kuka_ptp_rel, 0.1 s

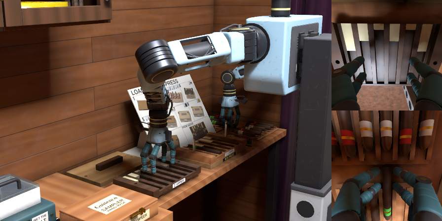R joints 45 63 -70 81 75 -71 -71, 438 -406 21, -8 0 -100, 1 100 0, 24, tips 19 -21 131, 19 20 131, -19 20 131, -19 -20 131. L joints 87 72 -125 124 -115 60 -31, 334 283 61, 0 0 -100, -1 -100 0, 86, tips 19 51 131, 19 -51 131, -19 -51 131, -19 52 131. Torso joints 864. Base. Camera -542 1417 617, 58 -78 -25, -80 -60 -1

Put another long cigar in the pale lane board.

R: PTP_REL {A1 -0.29, A2 0.39, A3 0.04, A4 0.48, A5 -0.08, A6 0.69, A7 0.15}
R: GRIP(26.3)
